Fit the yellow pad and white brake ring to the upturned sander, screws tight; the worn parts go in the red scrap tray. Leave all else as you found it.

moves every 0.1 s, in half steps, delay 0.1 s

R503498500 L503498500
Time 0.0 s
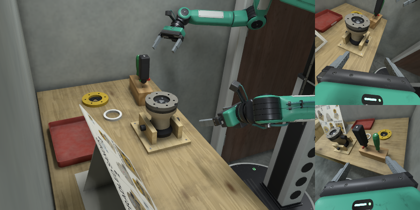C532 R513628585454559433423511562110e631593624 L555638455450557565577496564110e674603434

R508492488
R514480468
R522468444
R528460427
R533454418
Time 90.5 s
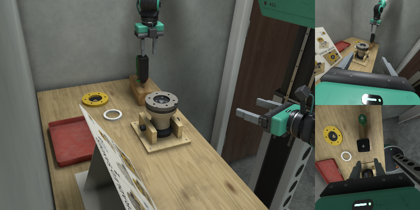C532 R498616531499600503591500541040e510488587 L570606422438517576577500563085e695594398

R553506396
R555510397499500499500
R555514397
R555518397497500500500
R553522399497498500500
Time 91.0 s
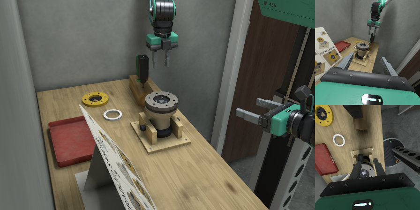C532 R509619507499600502592500540040e506510586 L570606422438517576577500563085e696594398

R552528403
R544536418499500499500
R535542438
R520546465499500501500
R510544488
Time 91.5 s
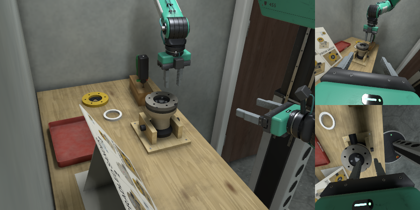C532 R520629486500600500592500540040e505546573 L570606422438517576577500563085e696594398

R506528500e499512493
hold
hold
hold
R500514500
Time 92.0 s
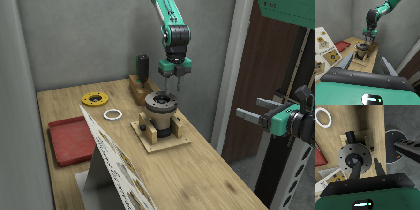C532 R520633486500600500591500540040e505547572 L570606422438517576577500563085e696595398

R500528500
R501532499
R503524500
R501514501
hold
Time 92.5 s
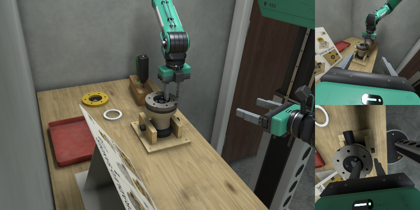C532 R520639486500600500591500540040e506550571 L570606422438517576577500563085e696595398

hold
R503498500500500500460
hold
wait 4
R501496499
R501492499
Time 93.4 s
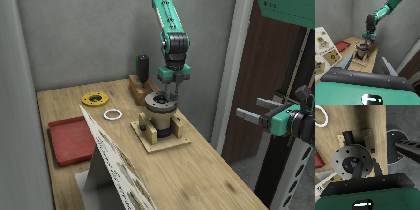C532 R520639486500600500591500540031e506551571 L570606422438517576577500563085e696595398

R501488499
R500486500
R500486500
R500482500
R503498500500500500500
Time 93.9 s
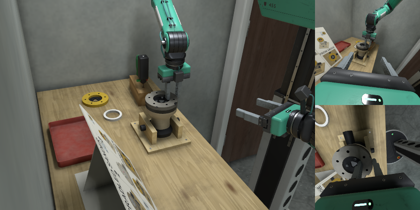C532 R520638485501600500591499541031e505550571 L570606422438517576577500563085e696595398

hold
hold
hold
hold
hold
hold
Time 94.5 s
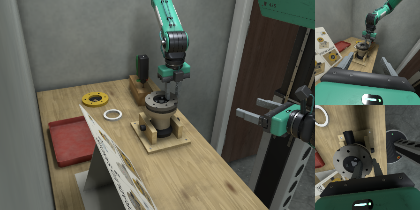C532 R520638485501600500591499540031e505550571 L570606422438517576577500563085e696595398

R501498501498500504500
R501496501497500506500
R501494501497500506500
R501494501497500506500
hold
R500494500498500504500
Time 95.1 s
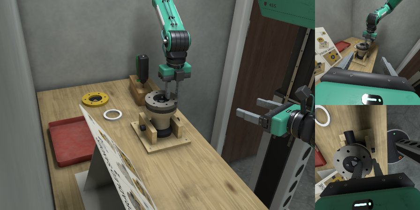C532 R520638486498600498591503541031e506549572 L570606422438517576577500563085e696595398

hold
R503496500500498503500
hold
R506496497500502500500
hold
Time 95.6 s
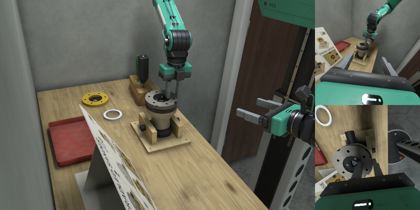C532 R520637486496600498591504542031e506549572 L570606422438517576577500563085e696595398

R506496500500504500500
R503496503
R501494504499500501500
R500494503499496501500
R501494501500496500500
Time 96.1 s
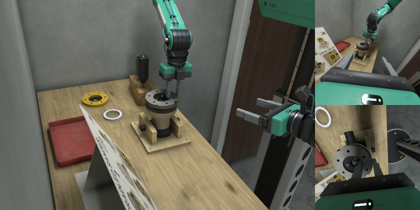C532 R520636486496600497592505540031e506548573 L570606422438517576577500563085e696595398

R500494500
R500494497
R502494496500504500500
R504496496
R506496497
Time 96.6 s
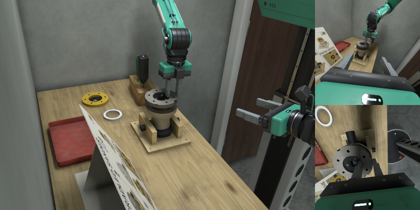C532 R520636485497600498592504540031e505548573 L570606422438517576577500563085e696595398

R506496500
R504494502499498501500
R501494504
hold
hold
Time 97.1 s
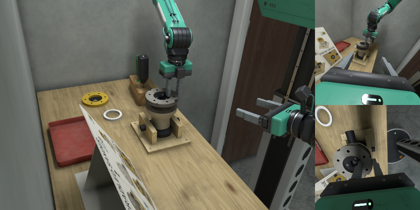C532 R520635486496600497591504541031e505548573 L570606422438517576577500563085e696595398

R501496499
R499480499
R489464497501504501500
R462454492501514501500
R433456483500526500500
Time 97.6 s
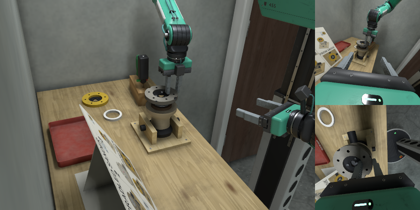C532 R518630485496600498592504538031e504545573 L570606422438517576577500563085e696595398

R407470480500538500500
R396488476501548501500
R392504475500552503500
R395514475500554503500
R396524476500552503500
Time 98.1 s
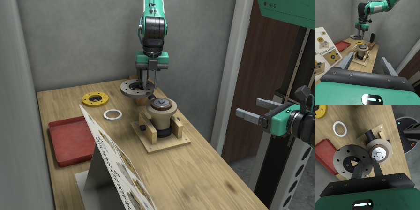C532 R496626480496600499600504505031e501545570 L570606422438517576577500563085e696595398

R397532478499552501500
R397536478500554503500
R402540480500554503500
R403542478500552503500
R403546478500552503500
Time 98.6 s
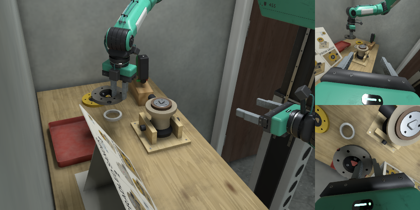C532 R466636474496600501589504454031e499557557 L570606422438517576577500563085e696595398

R405548477500552503500
R406552478500552503500
R407554480501552504500
R410556480501550504500
R424554483500538503500
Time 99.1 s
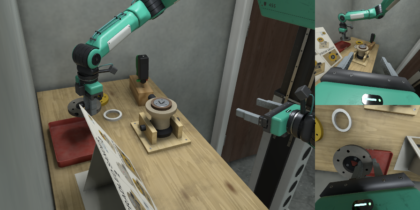C532 R441650469498600503558504418031e497568535 L570606422438517576577500563085e696594398

R441552487500524503500
R468550495
R489544500
R501524501
R501506501
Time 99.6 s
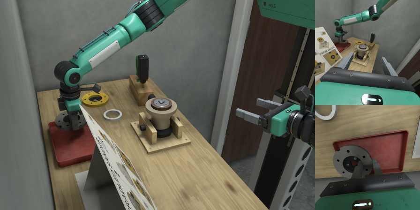C532 R430664467498600503545504411031e497572521 L570606422438517576577500563085e696594398

R503498500501500501500
hold
hold
hold
R507484490e493492501
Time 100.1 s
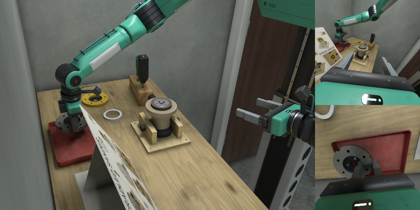C532 R431664467497600503545504411031e497572521 L570606422438517576577500563085e696594398

R512472481
R514474476
R513490482499500499500
R509508489
R504520496
